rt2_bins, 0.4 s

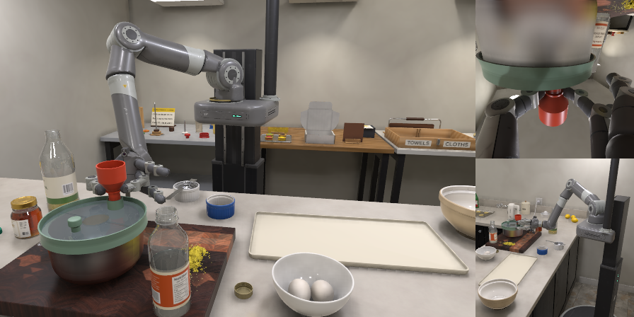R 752 24 183, 88 47 8, -47 88 1, 28, tips 0 -28 176, 30 97 175, 0 23 178, -30 108 170. Base. Camera 1283 506 445, -90 -33 -28, -35 94 0

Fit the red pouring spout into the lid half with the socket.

0 128 128 116 124 134 128 234 128 128 128 128 128 128 128 128 128 128 128 128 128 128 128
